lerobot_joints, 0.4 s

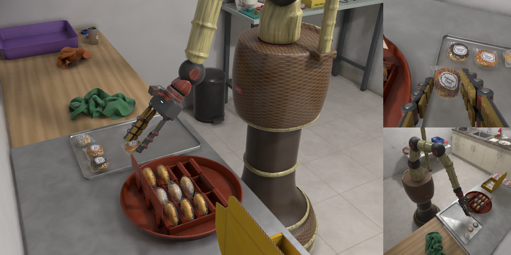R joints -23 21 59 77 38 -25 147, 700 207 76, 71 2 -71, 19 -97 16, 46. Torso joints 342. Base. Camera 981 1226 778, -36 -77 -53, -90 43 -1
{"j1.pos": -23.1, "j2.pos": 21.4, "j3.pos": 58.7, "j4.pos": 76.8, "j5.pos": 37.8, "j6.pos": -25.2, "j7.pos": 147.5, "grip.pos": 35, "t1.pos": 342.1, "forward.pos": 0.0, "left.pos": 0.0, "turn_left.pos": 0.0}

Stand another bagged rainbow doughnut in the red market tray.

{"j1.pos": -26.2, "j2.pos": 17.9, "j3.pos": 59.3, "j4.pos": 79.8, "j5.pos": 37.9, "j6.pos": -25.1, "j7.pos": 147.3, "grip.pos": 34, "t1.pos": 342.0, "forward.pos": 0.0, "left.pos": 0.0, "turn_left.pos": 0.0}
